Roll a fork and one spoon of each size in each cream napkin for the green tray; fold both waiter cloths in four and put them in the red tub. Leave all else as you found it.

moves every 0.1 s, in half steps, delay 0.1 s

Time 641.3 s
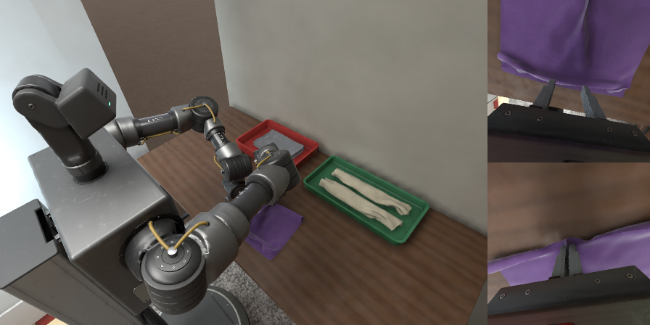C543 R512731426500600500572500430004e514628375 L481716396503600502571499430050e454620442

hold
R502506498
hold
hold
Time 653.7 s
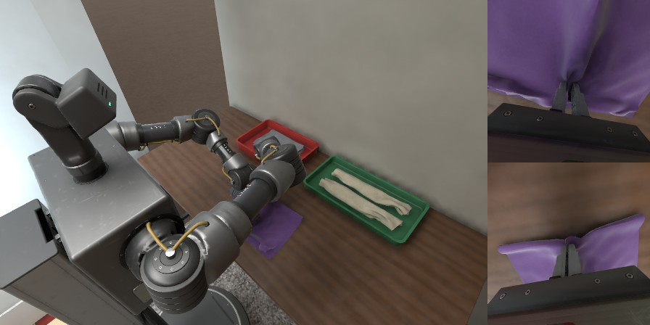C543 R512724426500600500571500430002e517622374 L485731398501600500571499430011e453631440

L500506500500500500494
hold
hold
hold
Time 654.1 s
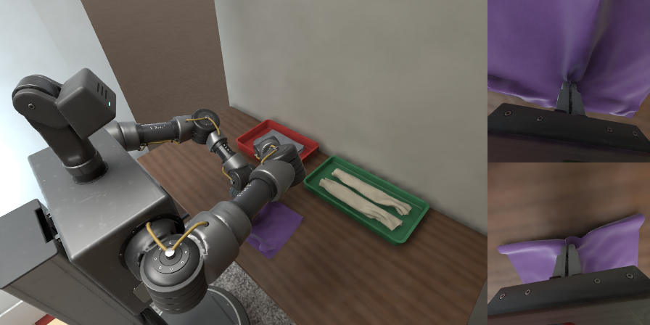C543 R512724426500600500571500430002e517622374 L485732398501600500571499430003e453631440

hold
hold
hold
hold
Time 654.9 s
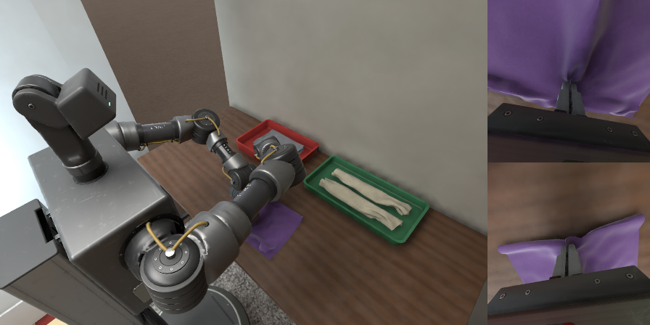C543 R512724426500600500571500430002e517622374 L485732398501600500571499430003e453631440

hold
hold
hold
hold
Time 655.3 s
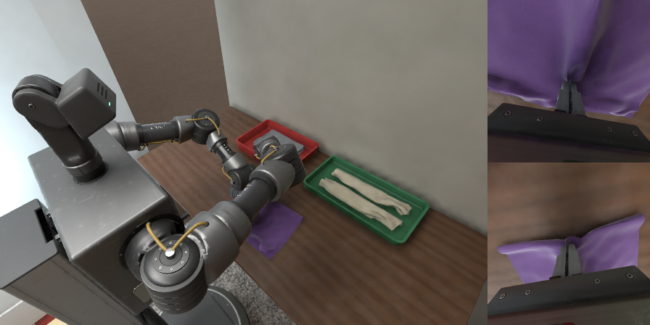C543 R512724426500600500571500430002e517622374 L485732398501600500571499430003e453631440

hold
hold
hold
hold
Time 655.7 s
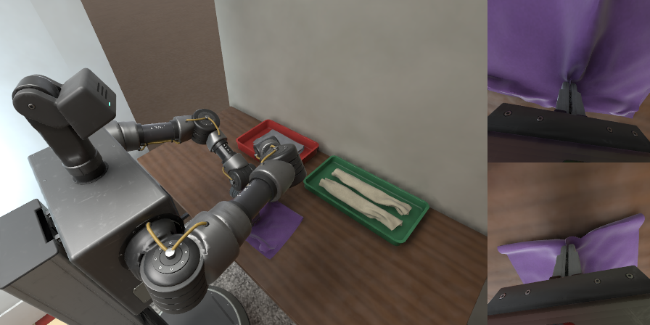C543 R512724426500600500571500430002e517622374 L485732398501600500571499430003e453631440

hold
hold
hold
hold
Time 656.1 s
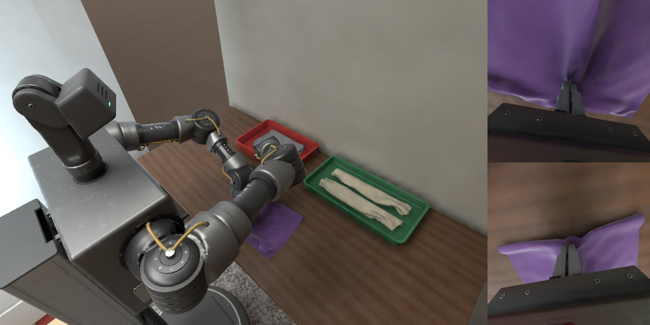C543 R512724426500600500571500430002e517622374 L485732398501600500571499430003e453631440

hold
hold
hold
hold
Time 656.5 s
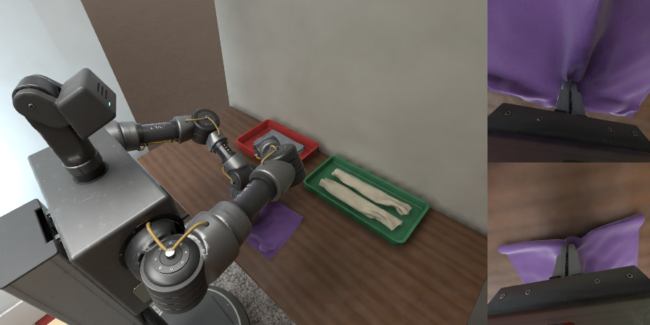C543 R512724426500600500571500430002e517622374 L485732398501600500571499430003e453631440

hold
hold
hold
hold
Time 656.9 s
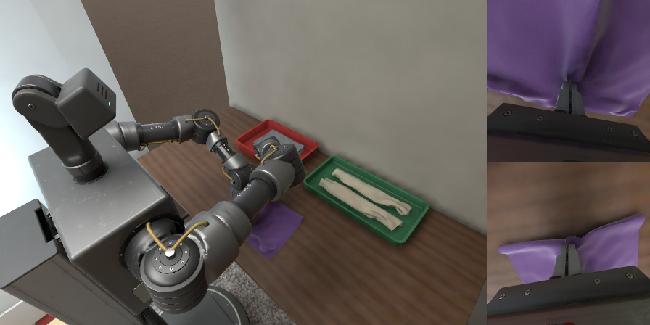C543 R512724426500600500571500430002e517622374 L485732398501600500571499430003e453631440

hold
hold
hold
hold
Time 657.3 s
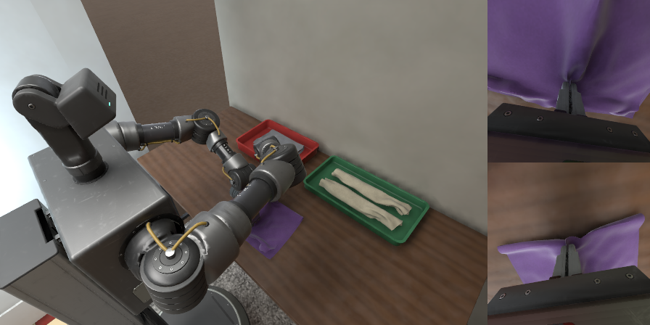C543 R512724426500600500571500430002e517622374 L485732398501600500571499430003e453631440

hold
hold
hold
hold
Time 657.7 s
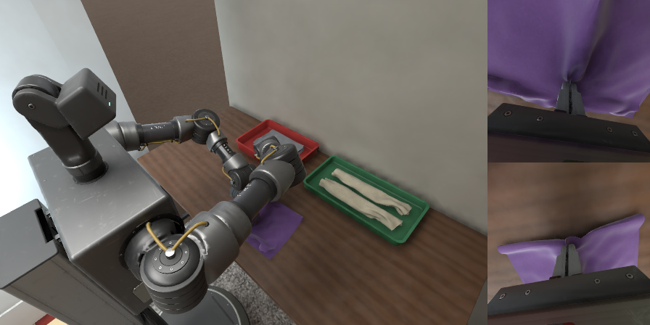C543 R512724426500600500571500430002e517622374 L485732398501600500571499430003e453631440

hold
hold
hold
hold
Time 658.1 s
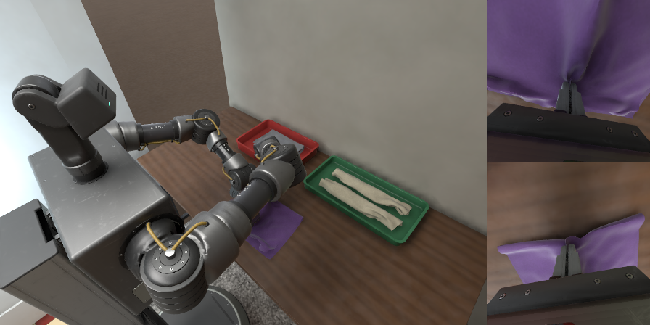C543 R512724426500600500571500430002e517622374 L485732398501600500571499430003e453631440

hold
hold
hold
hold
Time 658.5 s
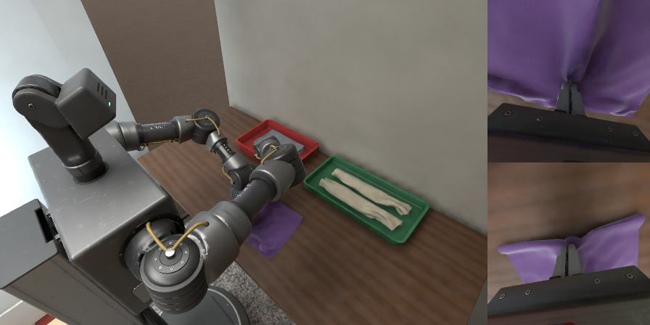C543 R512724426500600500571500430002e517622374 L485732398501600500571499430003e453631440

hold
hold
hold
hold
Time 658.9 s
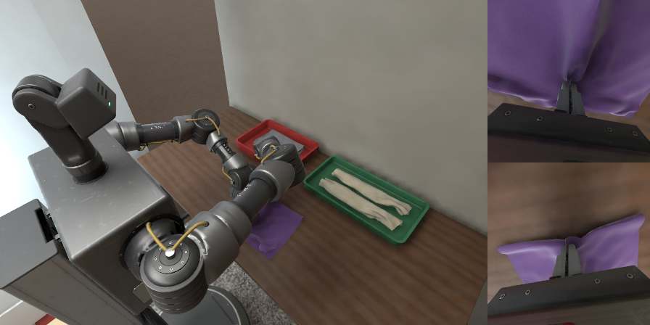C543 R512724426500600500571500430002e517622374 L485732398501600500571499430003e453631440

hold
hold
hold
L500500500
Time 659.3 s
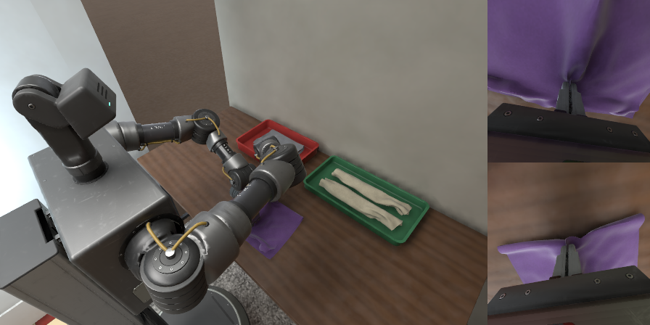C543 R512724426500600500571500430002e517622374 L485732398501600500571499430003e453631440

hold
hold
hold
hold
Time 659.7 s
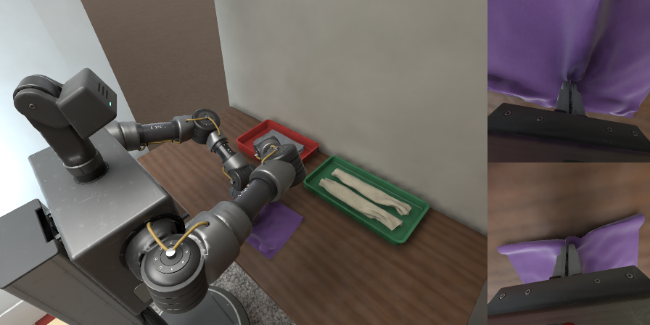C543 R512724426500600500571500430002e517622374 L485731398501600500571499430003e453631440

L500500500
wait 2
L500500500500500500514
L500502500
L500504500
hold
L498504500500500500513
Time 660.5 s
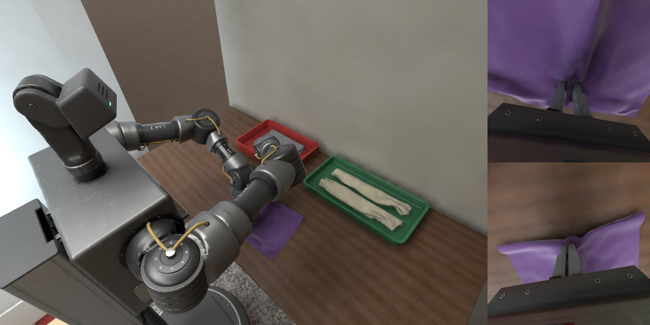C543 R512724426500600500571500430002e517622374 L485731398501600500571499430016e453631440

R500498502 L498502498
L498500500500500500510
R498494502 L498496500
R498492502 L498490500500500500509
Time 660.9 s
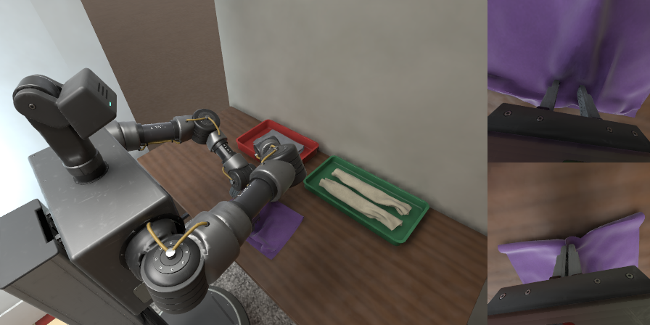C543 R512723426500600500571500430002e517621374 L485731397501600500571499430038e453631440

R498486502 L498482498
R500482500 L498474498500500500508
R500478498 L498468496
R498476498 L500466496500500500505
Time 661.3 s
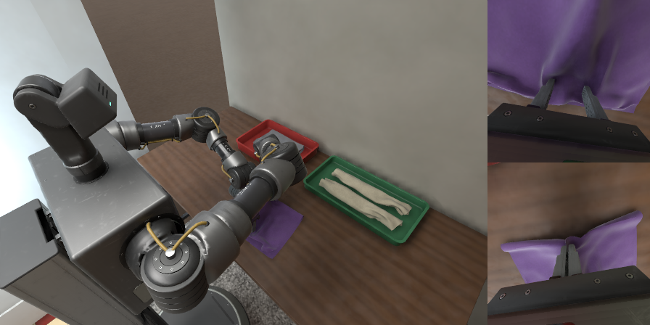C543 R512722426500600500571500430002e518620374 L484729398501600500571499430054e453629441

R498476498 L498466498
R498476498 L498468498
R500482498 L498474498
R500488500 L500480498
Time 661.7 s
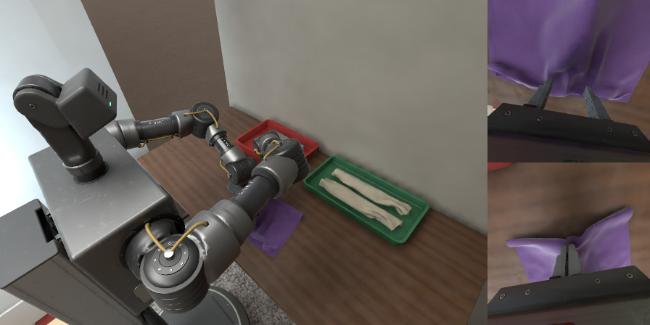C543 R512717426500600500571500430002e519617373 L484722397501600500571499430060e454625442

R500494500
L500496500
hold
L500498500
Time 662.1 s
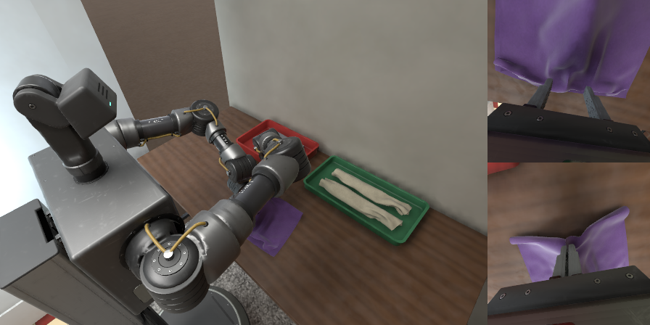C543 R512715426500600500571500430002e519615373 L484720397501600500571499430060e454623442

hold
R500498500
R500496498 L500500500502500500500
R498492498 L500500500504500498503
R498488496498500502500 L500498500504500496500
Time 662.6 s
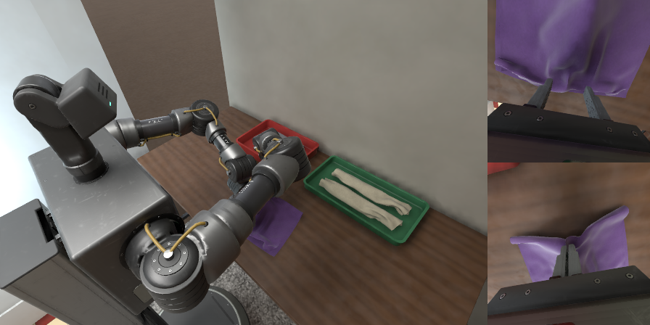C543 R512715426500600500571500430002e520615373 L484720397501600501571499430060e454623442

R498484496498500504500 L500496498506500496500
R498480496496500504500 L502496500506500494500
R496480496496498504500 L502496500508500493500
R496480496496498504500 L500498500508500493500
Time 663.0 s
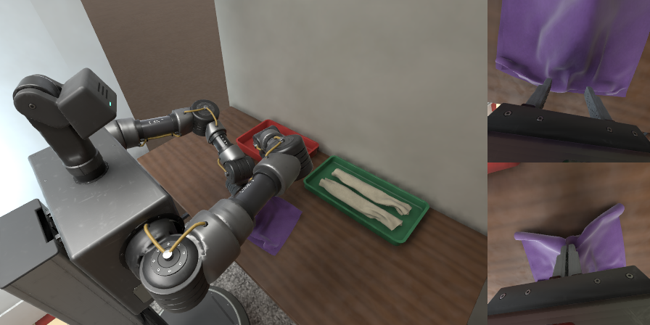C543 R511712425498600499571500430002e520614372 L484719397504600503571499430063e455623441

R496480496496500504500 L500496500508500493500
R498480496496500504500 L502496500506500494500
R496480496494500504500 L502496500506500494503
R496482496496500504500 L502498500506500494500
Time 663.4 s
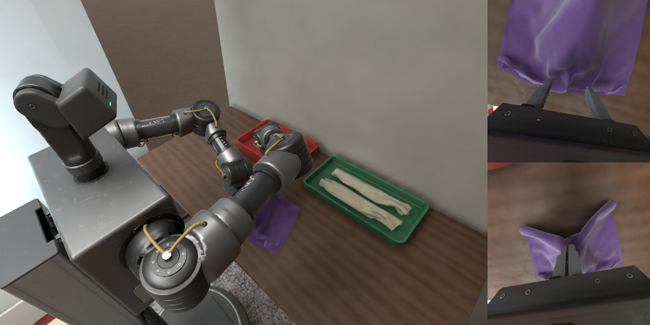C543 R511709424495600496571501430002e521611373 L484718397509599508571499430063e455622440

R496484496496500504500 L500498500506500496500
R498488496 L500498500506500496500
R498490498498500502500 L500498500
hold
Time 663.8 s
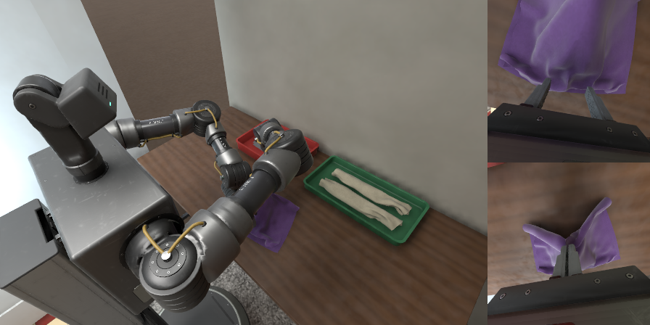C543 R510705424493600494572501430002e520609373 L485718397512599512571499430066e456622439

R500498500
hold
hold
L502502500500500500514
L504504502500500500528
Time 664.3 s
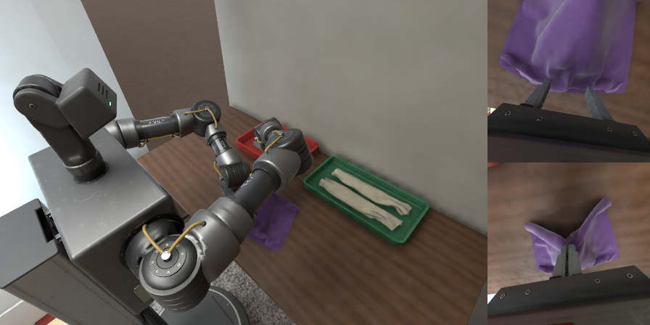C543 R510705424492600493572501430002e520609373 L485718397513598512571500430066e456622438

L506506504
L507508508500500500538
L509510509
L509512509
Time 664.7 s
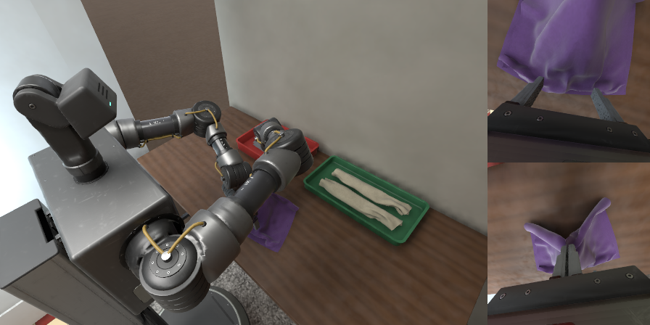C543 R510705424492600494572501430002e520609373 L486719398512598512571500430099e456622438

L509514507
L509518507
L509524507
L506526506
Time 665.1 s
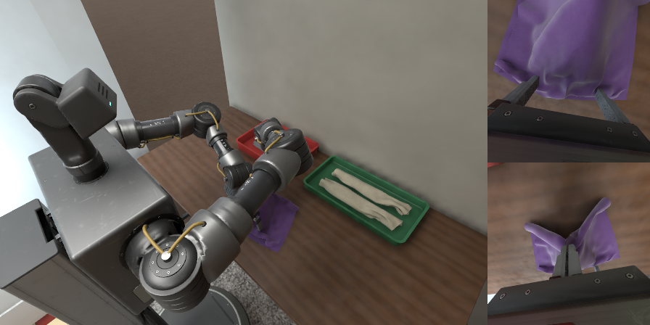C543 R510705424492600494572501430002e520609373 L487722399512598512571500430108e456624439

L506528504
L504526504500500498495
L502524502
L500520502500500500490
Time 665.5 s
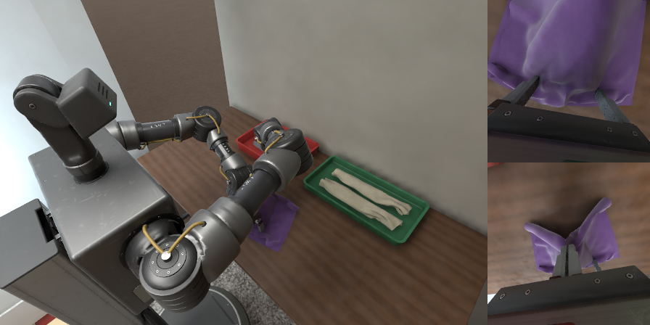C543 R510705424492600494572501430002e520609373 L489727400513598512571500430107e455628438

L500516500500500500490
L500510500
L500506500
L500502500
